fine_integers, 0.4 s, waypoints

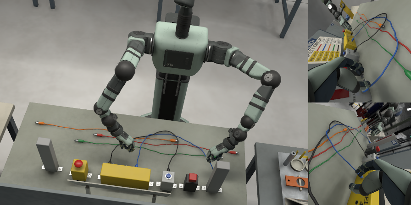R 514 -203 100, 21 -3 -98, 19 98 1, 29, tips 13 18 104, 20 60 105, 5 61 105, -9 33 55. L 516 244 104, 24 4 -97, -27 96 -2, 30, tips 13 -18 105, 20 -60 105, 6 -61 106, -8 -33 55. Base. Camera 1435 -82 1740, -60 -1 -80, -10 99 7
51356,-20301,10036,2856,29103,-130,2941,1304,1850,10432,2008,6036,10501,514,6066,10535,-867,3348,5513,51585,24358,10376,-4049,28719,136,2974,1288,-1793,10478,1961,-5997,10523,565,-6058,10552,-848,-3345,5480,0,0,0

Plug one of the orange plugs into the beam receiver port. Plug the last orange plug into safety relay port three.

48477,-27977,10004,7257,28514,-412,2888,1312,1851,10433,2010,6018,10500,515,5976,10536,-869,3331,5568,48549,23048,10396,-8220,28169,332,2967,1272,-1809,10478,1963,-5988,10526,568,-6021,10579,-849,-3347,5499,-10,-5,2
